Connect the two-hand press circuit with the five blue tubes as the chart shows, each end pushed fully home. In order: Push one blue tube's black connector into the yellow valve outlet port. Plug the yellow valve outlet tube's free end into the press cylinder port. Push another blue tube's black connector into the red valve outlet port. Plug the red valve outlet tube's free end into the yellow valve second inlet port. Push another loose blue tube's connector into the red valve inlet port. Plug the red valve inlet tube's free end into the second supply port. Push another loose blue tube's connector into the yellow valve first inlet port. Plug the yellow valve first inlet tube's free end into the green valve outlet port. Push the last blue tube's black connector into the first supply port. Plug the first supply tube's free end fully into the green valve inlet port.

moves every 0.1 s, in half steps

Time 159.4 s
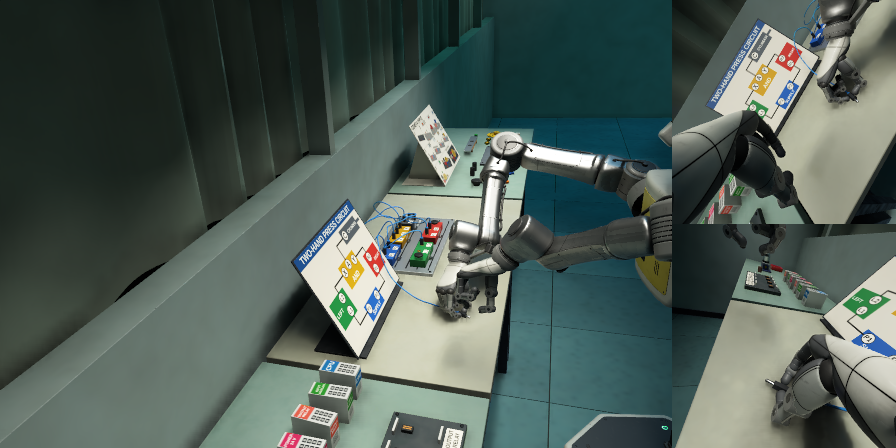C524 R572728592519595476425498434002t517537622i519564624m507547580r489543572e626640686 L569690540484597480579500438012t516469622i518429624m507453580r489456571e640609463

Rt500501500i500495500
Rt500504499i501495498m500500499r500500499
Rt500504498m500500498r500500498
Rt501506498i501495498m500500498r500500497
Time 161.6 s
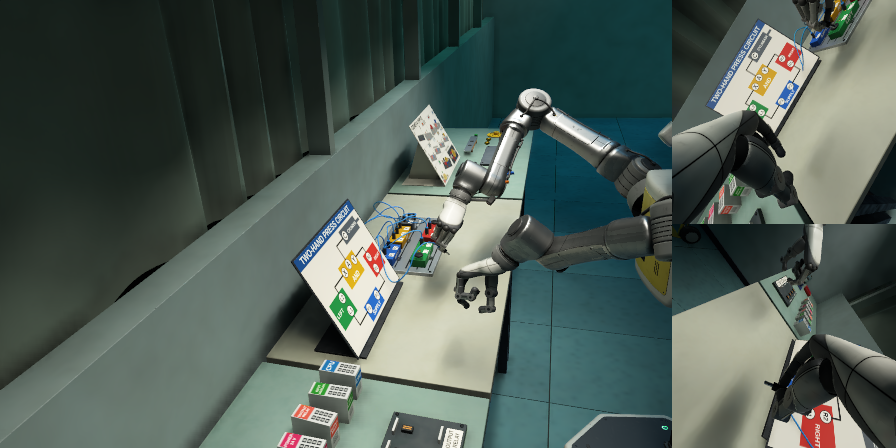C524 R564692630460591513465498406000t518540623i519560624m507547571r489545564e649611701 L569690540484597480579500438012t516469622i518429624m507453580r489456571e640609463

R486488597516472541500t501512495i502490495r500501497
R486496599513470542500t501512495m500501498
R486504597511470544500t501514494i502487493m500501498r500500498
R487514595506472544500t502516493i503485492
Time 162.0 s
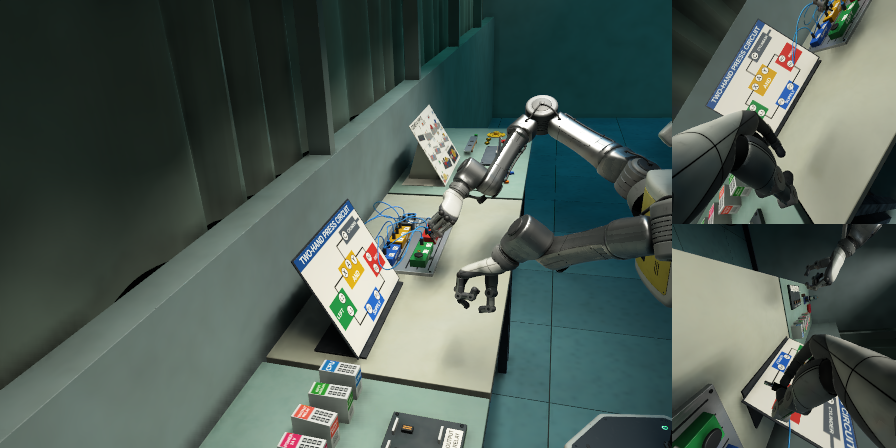C524 R559690651431571508487500401000t518540623i519560624m507549568r489546561e662620716 L569690540484597480579500438012t516469622i518429624m507453580r489456571e640609463

R486520590504472546500t502517492i503484491m500500499
R486530586502470545500t502518492
R487538582499470546500t502519491i503483490
R488546572497474541500t502519491m500500501r500500501
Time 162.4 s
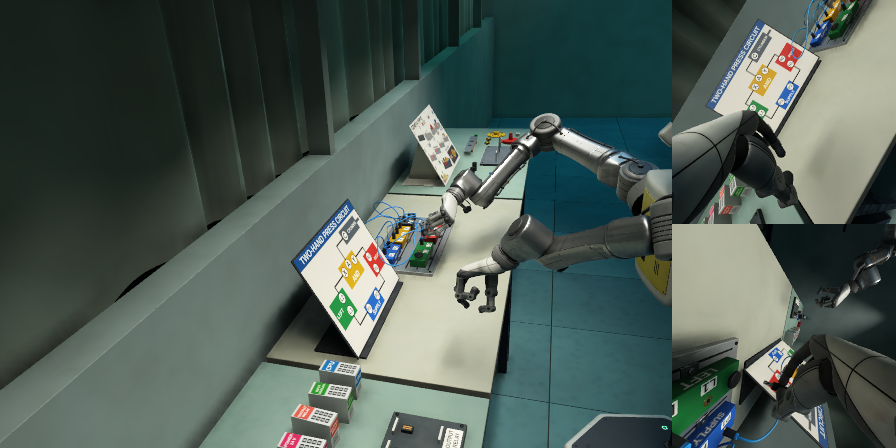C524 R555697669411544491510500400000t518540623i521560624m507549568r489546560e671638727 L569690540484597480579500438012t516469622i518429624m507453580r489456571e640609463

R490550562495478532500t502520491i501482489e495564509
R491544546497486522500t502521490i502481488
R495532528498494512500t502517492i501485491m500500499r500500499
R497520514t501511495i500490495r500501499
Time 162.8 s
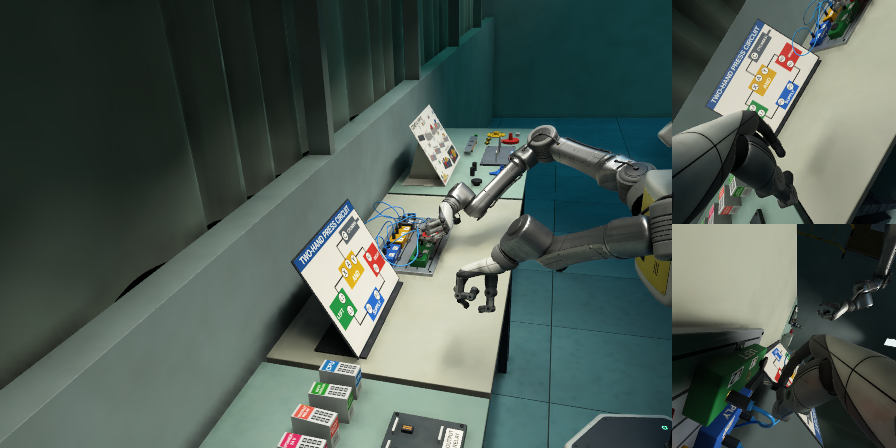C524 R553705678407531482519500402000t518540623i523559624m507549568r489546561e671649729 L569690540484597479579500438012t516469622i518429624m507453580r489456571e640609463

R499506502499500502500t502510495i499491495
Rt501511496i498490495
R503498499t501511496
hold
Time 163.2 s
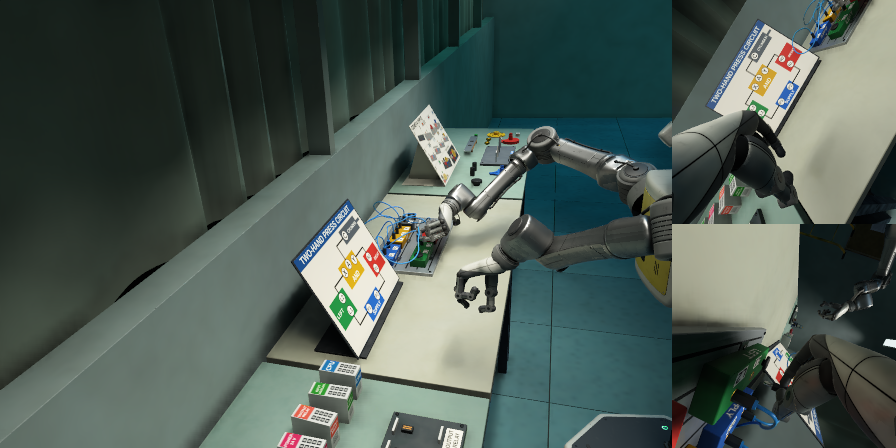C524 R553706678407531482519500402000t518540623i519560624m507549568r489547560e671650729 L569690540484597480579500438012t516469622i518429624m507453580r489456571e640609463

hold
hold
hold
hold
